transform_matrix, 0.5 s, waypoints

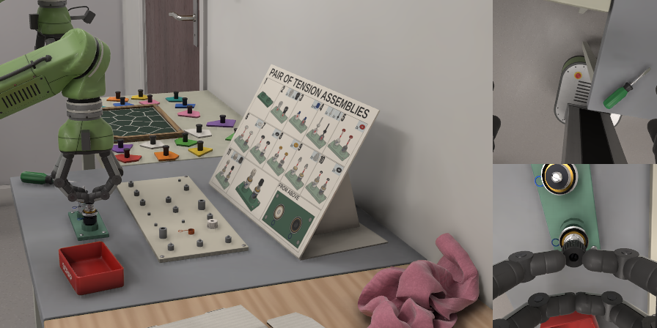R 386 -210 68, 0 -7 -100, 99 -11 0, 11, tips 19 -14 131, 18 14 131, -18 6 130, -18 -6 130. L 369 198 201, 0 0 -100, 20 -98 0, 126, tips 18 74 147, 18 -74 147, -18 -74 147, -18 74 147. Base. Camera 261 -1535 587, 28 90 -32, 96 -29 2
right matrix: 0.108 0.994 -0.005 0.386 0.992 -0.108 -0.066 -0.210 -0.066 0.002 -0.998 0.068; gripper: 0.011; thumb: 0.019 -0.014 0.131; index: 0.018 0.014 0.131; middle: -0.018 0.006 0.130; ring: -0.018 -0.006 0.130
left matrix: 0.979 0.203 -0.005 0.369 0.203 -0.979 0.001 0.198 -0.004 -0.002 -1.000 0.201; gripper: 0.126; thumb: 0.018 0.074 0.147; index: 0.018 -0.074 0.147; middle: -0.018 -0.074 0.147; ring: -0.018 0.074 0.147
base: 0.000 0.000 0.000

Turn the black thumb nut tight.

right matrix: 0.745 0.665 -0.054 0.374 0.663 -0.747 -0.050 -0.205 -0.074 0.002 -0.997 0.066; gripper: 0.000; thumb: 0.019 -0.006 0.127; index: 0.018 0.000 0.124; middle: -0.018 -0.003 0.125; ring: -0.018 0.003 0.124
left matrix: 0.980 0.198 -0.005 0.369 0.198 -0.980 0.002 0.198 -0.004 -0.003 -1.000 0.201
